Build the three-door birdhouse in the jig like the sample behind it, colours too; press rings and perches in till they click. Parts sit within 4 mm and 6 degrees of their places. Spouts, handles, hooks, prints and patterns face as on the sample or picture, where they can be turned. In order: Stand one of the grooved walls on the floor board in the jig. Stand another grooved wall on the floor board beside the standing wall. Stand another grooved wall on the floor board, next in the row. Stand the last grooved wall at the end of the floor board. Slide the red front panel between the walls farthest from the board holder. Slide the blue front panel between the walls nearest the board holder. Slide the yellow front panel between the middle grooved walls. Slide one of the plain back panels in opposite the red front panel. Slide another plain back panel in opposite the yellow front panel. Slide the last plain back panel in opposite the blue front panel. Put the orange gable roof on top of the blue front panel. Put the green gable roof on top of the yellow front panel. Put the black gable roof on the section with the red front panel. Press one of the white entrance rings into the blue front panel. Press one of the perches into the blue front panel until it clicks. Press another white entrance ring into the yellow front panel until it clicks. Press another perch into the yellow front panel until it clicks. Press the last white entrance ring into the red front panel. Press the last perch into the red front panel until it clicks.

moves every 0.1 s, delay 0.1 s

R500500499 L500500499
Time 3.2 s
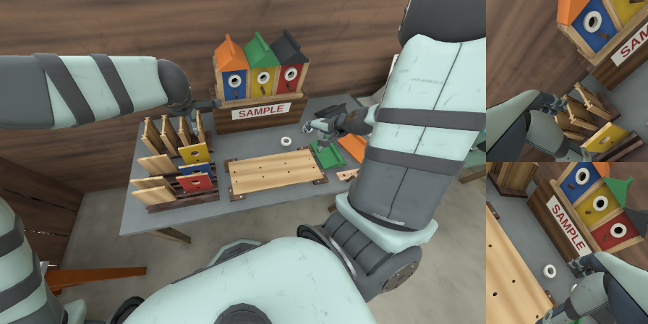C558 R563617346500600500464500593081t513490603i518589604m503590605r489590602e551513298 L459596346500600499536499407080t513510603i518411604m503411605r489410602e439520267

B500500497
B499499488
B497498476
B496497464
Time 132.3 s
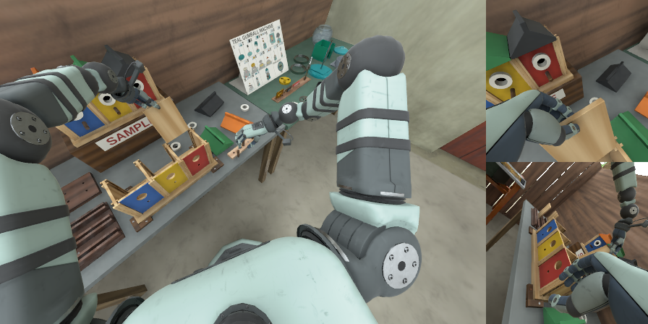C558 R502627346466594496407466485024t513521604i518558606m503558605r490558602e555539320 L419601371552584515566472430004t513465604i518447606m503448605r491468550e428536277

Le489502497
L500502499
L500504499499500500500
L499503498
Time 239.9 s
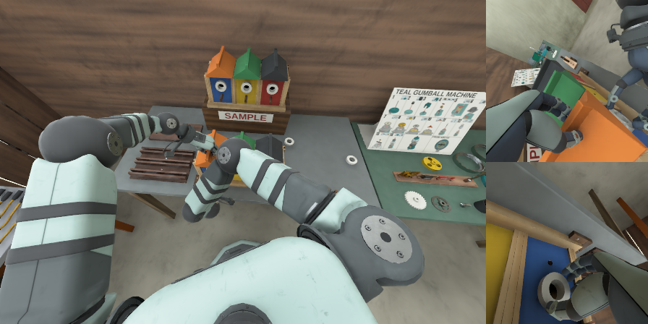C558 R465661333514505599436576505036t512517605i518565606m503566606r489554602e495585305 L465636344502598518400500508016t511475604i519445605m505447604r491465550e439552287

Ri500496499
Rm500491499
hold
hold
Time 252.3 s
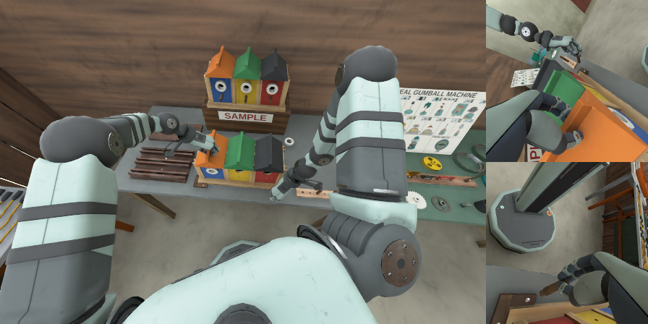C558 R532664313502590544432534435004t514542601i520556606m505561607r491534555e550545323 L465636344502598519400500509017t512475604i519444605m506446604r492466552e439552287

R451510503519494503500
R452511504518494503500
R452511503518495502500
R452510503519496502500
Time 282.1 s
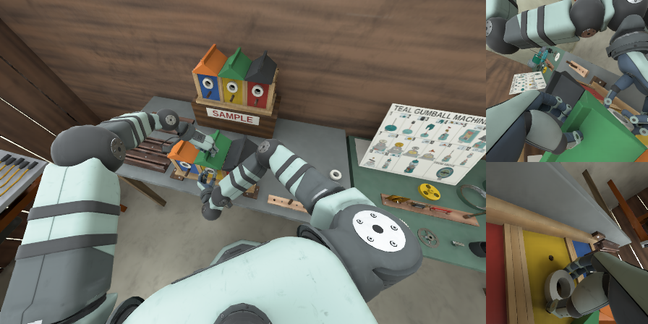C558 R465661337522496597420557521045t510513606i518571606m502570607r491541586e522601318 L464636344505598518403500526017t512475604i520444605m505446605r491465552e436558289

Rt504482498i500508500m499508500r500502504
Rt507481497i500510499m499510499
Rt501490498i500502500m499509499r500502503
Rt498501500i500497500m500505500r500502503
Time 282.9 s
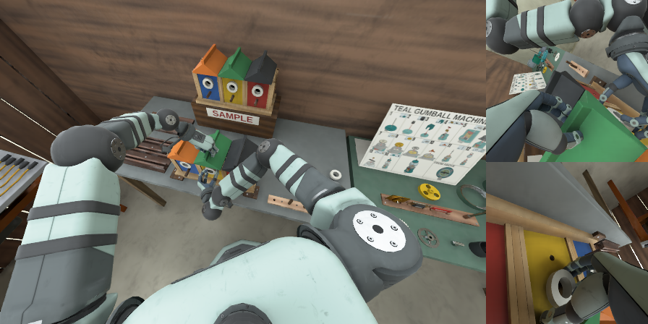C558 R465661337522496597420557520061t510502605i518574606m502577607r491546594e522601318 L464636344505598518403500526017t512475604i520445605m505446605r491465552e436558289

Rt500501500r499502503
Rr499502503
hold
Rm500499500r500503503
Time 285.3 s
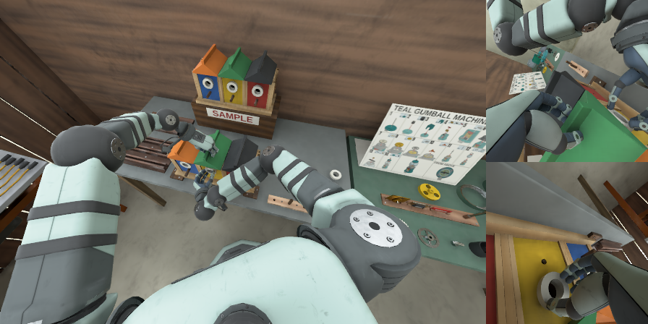C558 R462660334529506595421557520034t512516605i518561606m503565607r490554602e525607317 L464636344505598518403500526017t512476604i520445605m505447605r491465552e436558289

hold
hold
R501502504500500500500
R502502508501500500500
R504501511502499500500
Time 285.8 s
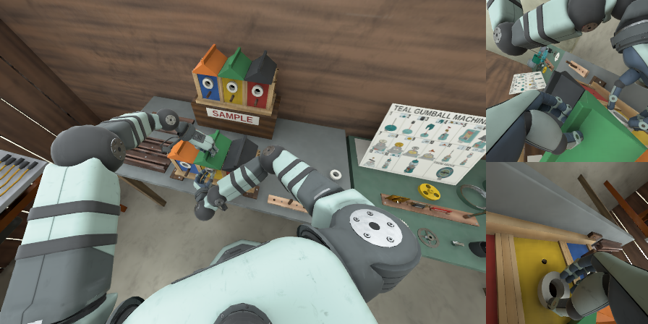C558 R463660334529506596420557520034t511517605i518561606m503566607r490554602e525606317 L464636344505598518403500526017t511476604i520445605m505447605r491465552e436558289

R505501514
R506501517t502504500
R506501518502501499500t503506500m500489498
R506501518t504510499m500490498
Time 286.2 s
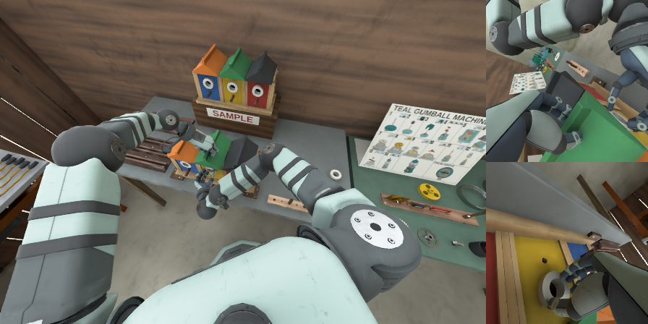C558 R463660336526506596420557519034t511516605i518560605m504565606r490554602e525604319 L465636345505598519403500526017t511475604i519445605m505447605r491465552e436558289

R507500517t505514499i499503500
R507500517501502500500t505518497i499504500
Rt506521496i498505500
R506501517t504517497i499503500m500492499
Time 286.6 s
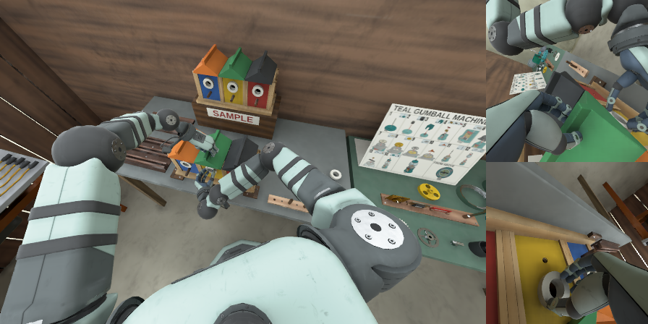C558 R463660336526505596420557519034t512517605i517561605m504566606r490554602e525604319 L465636345505598519403500526017t510475604i519445605m505447605r491465552e436558290

R504502511t501505500i500500501m500497500
R501503505t500499500i501498500m500499500
R499503500t500498500i501499500m500499500e495506495
R498503496t500498500i501500500m500501500
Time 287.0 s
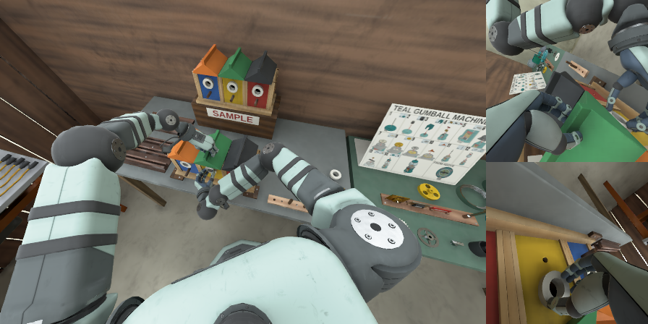C558 R463660335527504596420557520035t512516605i517562605m503566606r490554602e524605317 L464636344505598518403500526017t511476604i520445605m505447605r491465552e436558289

R498502495t500498500i500501500m500502500
Rt500495500i501504500m501504500r501486488
Rt500493499i501507500m501506499r502478471
Rt501495499i502505500m501503499r502483469
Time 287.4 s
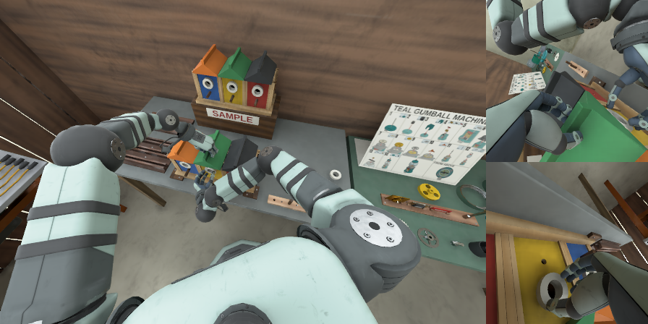C558 R462660333528504596420557521041t512513605i518564605m504569606r490544595e523607316 L464636344504598518403500526017t511476604i520445605m505447605r491465552e436557289

Rr501493473
Ri501501500m501498500r500500482
R499502495501499500500t500506500i501497500m501497500r500501487
R497502486502498499500t500507500i500495500m500495500
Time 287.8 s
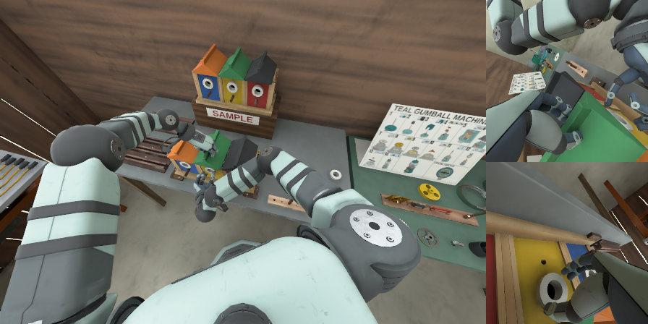C558 R462661333528504596420557521047t513510604i520568605m505570605r492533560e523607316 L464636344504598518403500526017t511476604i520445605m505447605r491465552e436557289

R501504481499497500500i500495500m500495500
R511507481492497501500i500496500m500495500
R520509483486497503500t500502500m500496500
R523510485482498504500t500506500i500497500
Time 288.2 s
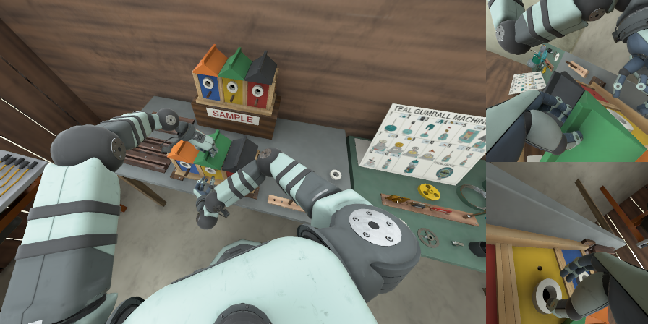C558 R465662326523510597419557514035t513516604i520562605m505564605r492533555e528609316 L464636344505598518403500526017t511476604i520445605m505447605r491465552e436558289

R524510486481498504500t500499500i500499500m500499500
R525510488481498504500t500503500i500498500m500498500
R526508489481498504500t500498500i500501500m500499500
R527507490481499505500
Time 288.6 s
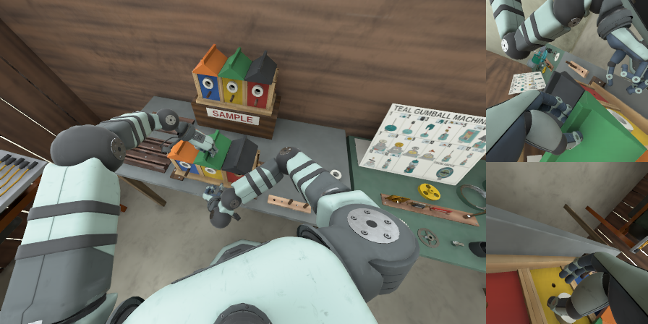C558 R475667320519537591416553496030t513518604i520560605m505562605r492533555e545611318 L464636344505598518403500526017t511476604i520445605m505447605r491465552e436558289

R528505492481499505500e546503496
R529503494481500505500e543498496
R530501495481501505500e543491497
R531501496481502505500e544485498
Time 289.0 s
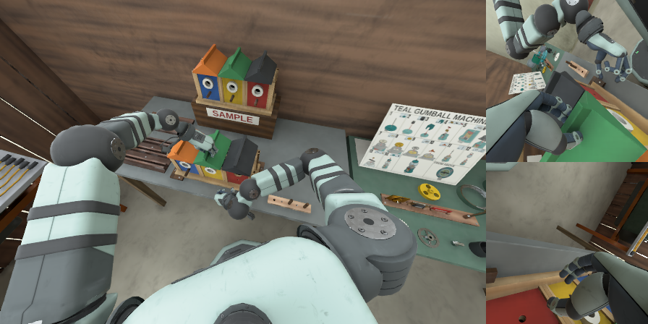C558 R487669316514562577412544481032t513517604i520562605m505561605r492533555e564610317 L464636344504598518403500526017t511476604i520445605m505447605r491465552e436558289

R532499498481502506500e548481494
R533498499482503506500
R534497499482503506500
R534497499481503506500
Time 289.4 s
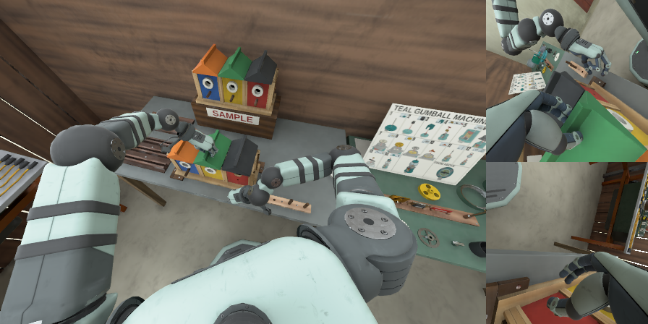C558 R500669314510581557408530474032t513517604i520562605m505561605r492533555e584601313 L464635344504598518403500526017t511476604i520445605m505447605r491465552e436557288

R538497499481503506500
R544497498481503506500
R549498498482502505500
R553499498483502504500
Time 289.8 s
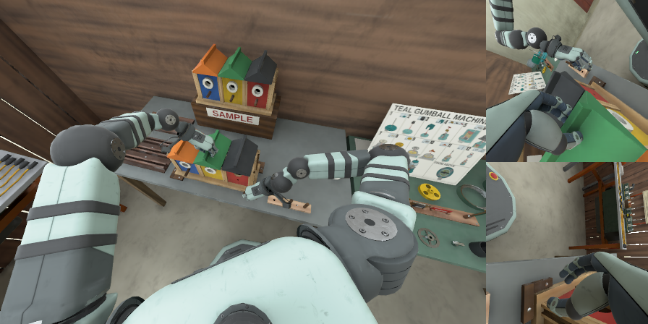C558 R518667313505594533405514472032t513517604i520562605m505561605r492533555e603589302 L464635344504598518403500526017t511476604i520445605m505447605r491465552e436557289

R554499497484502503500
R555499497486501502500
R553499497487501502500
R549500497488501501500
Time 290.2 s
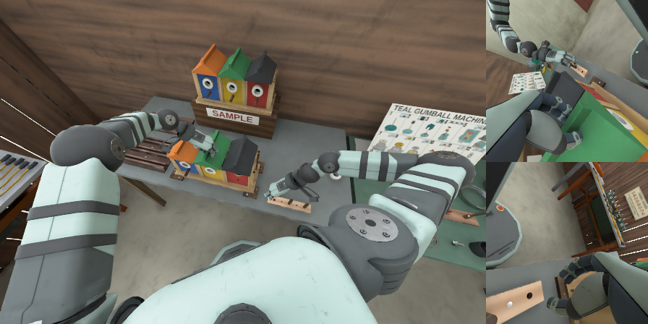C558 R541666311501599512404504472032t513517604i520562605m505561605r492533555e614578288 L464635344504598518403499526017t511476604i520445605m505447605r491465552e436557289

R537504498491501501500
R521510499495501500500
R509511499
hold
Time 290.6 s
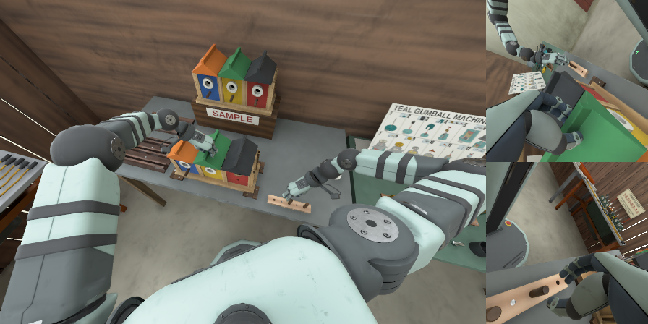C558 R554668310500600501404500474032t513517604i520562605m505561605r492533555e616576285 L464635344504598518403499526017t511476604i520445605m505448605r491465552e436557289

hold
hold
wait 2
R498501501
hold
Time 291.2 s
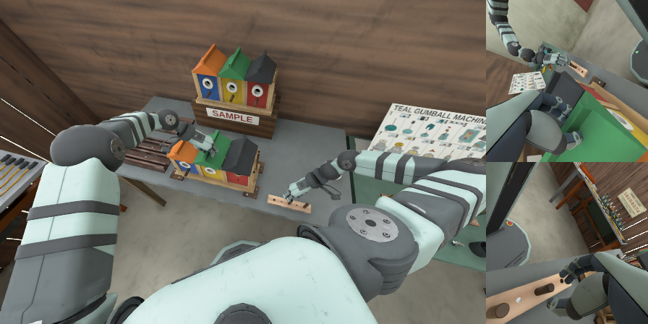C558 R555669309500600501404500474032t513517604i520562605m505561605r492533555e616577285 L464635344504598518403499526017t511476604i520445605m505448605r491465552e436557289

hold
hold
R500509499499500500500t500503500i500497500m500497500
R500517497t500505500i500495500m500496500
